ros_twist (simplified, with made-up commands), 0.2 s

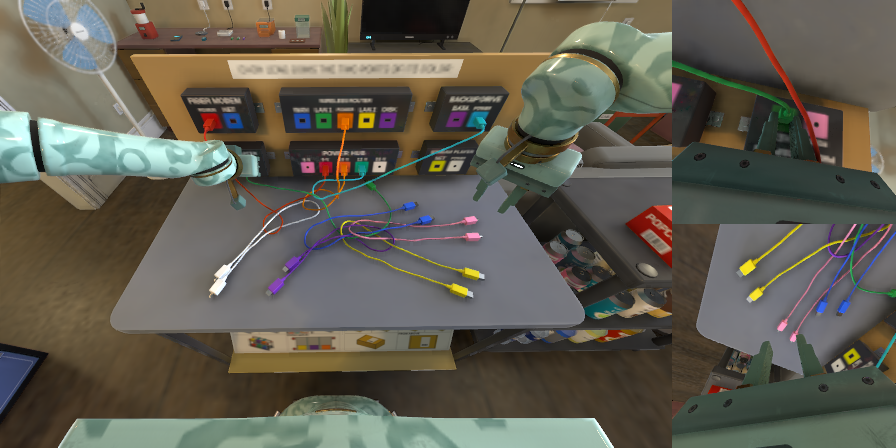R 447 -281 180, 15 -14 -98, 68 73 -1, 34. L 667 241 79, 76 4 -65, -3 100 2, 17. Base. Head 0 51. Camera 150 0 478, 63 0 -78, 0 -100 0

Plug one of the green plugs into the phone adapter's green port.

right_twist: {linear: {x: 0.000, y: 0.000, z: 0.000}, angular: {x: 0.00, y: 0.00, z: 0.00}}
right_gripper: {position: 0.034}
left_twist: {linear: {x: 0.007, y: -0.001, z: 0.000}, angular: {x: 0.00, y: 0.00, z: 0.00}}
left_gripper: {position: 0.000}
cmd_vel: {linear: {x: -0.002, y: 0.000}, angular: {z: 0.00}}
head: {pan: 0.00, tilt: 0.00}
